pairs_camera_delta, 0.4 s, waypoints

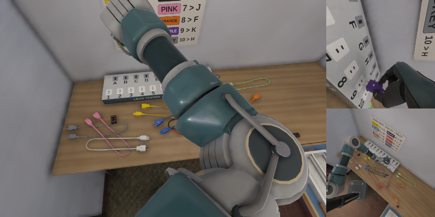R 178 -167 801, 70 31 65, -11 -84 52, 4, tips 18 34 124, 15 61 126, 6 45 63, -10 43 56, -22 41 51. Base. Head -45 57. Camera 694, 0 -54 -84

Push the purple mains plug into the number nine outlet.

position x=+0 y=+0 z=+2 rotation rx=-0.5 ry=+0.9 rz=-1.2 grip=-4 thumb thumb_x=+0 thumb_y=+12 thumb_z=-4 index index_x=+2 index_y=-14 index_z=-4 middle middle_x=+0 middle_y=+0 middle_z=+0 ring ring_x=+0 ring_y=+0 ring_z=+0 little little_x=+0 little_y=+0 little_z=+0 | base forward=+0 left=+0 turn_left=+0.0
